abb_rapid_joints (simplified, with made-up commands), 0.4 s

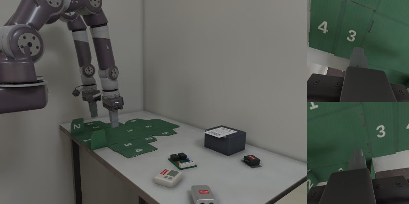R joints -18 32 37 96 0 7 22, 414 -73 81, 11 4 -99, -6 -100 -4, 0. L joints -7 41 21 109 -2 3 17, 421 147 78, 11 -1 -99, 14 -99 3, 0. Torso joints 776. Base. Camera -67 -961 375, 60 77 -19, 79 -61 0
T_ROB_R: MoveAbsJ [-18.1,32.3,37.3,96.3,-0.3,7.4,22.0], v10, fine, tool0;
T_ROB_R: g_MoveTo 0.0;
T_ROB_L: MoveAbsJ [-6.7,41.3,21.1,108.5,-2.1,2.9,17.1], v10, fine, tool0;
T_ROB_L: g_MoveTo 0.0;
Set_torso [776.5];
Set_base [0.0,0.0,0.0];

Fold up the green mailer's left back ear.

T_ROB_R: MoveAbsJ [-15.8,41.7,31.8,84.9,-0.6,17.1,21.2], v150, fine, tool0;
T_ROB_R: g_MoveTo 0.4;
T_ROB_L: MoveAbsJ [-1.9,48.8,16.9,97.7,1.2,12.6,11.5], v150, fine, tool0;
